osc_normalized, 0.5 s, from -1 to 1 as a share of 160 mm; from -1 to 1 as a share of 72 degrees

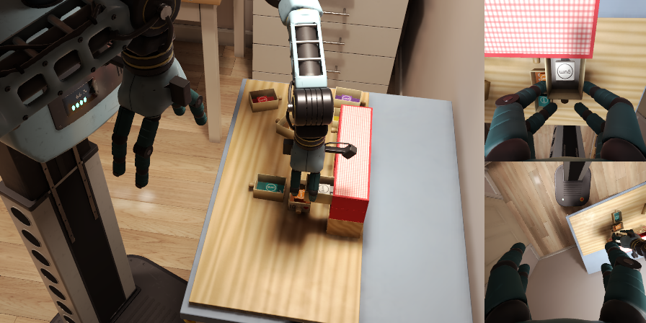R 336 -93 1312, 0 0 -100, 0 100 0, 112, tips 19 -66 131, 19 66 131, -19 66 131, -19 -66 131. L 412 231 941, 0 3 -100, 38 -92 -2, 45, tips 18 30 131, 19 -31 131, -19 -20 129, -19 22 129. Base. Camera 718 -492 1873, -36 56 -74, 85 53 -1

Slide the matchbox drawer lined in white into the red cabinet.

[0.000, 0.000, 0.000, 0.000, 0.000, 0.000, -1.00, 0.000, 0.000, 0.000, 0.000, 0.000, 0.000, 0.000, 0.000, 0.000, 0.000, 0.000, 0.000, 0.126, 0.054, 0.001, 0.000, 0.000, 0.000, 0.46, 0.000, 0.033, 0.006, 0.000, -0.042, 0.009, 0.000, 0.000, 0.000, 0.000, 0.000, 0.000, 0.000, 0.000, 0.000]
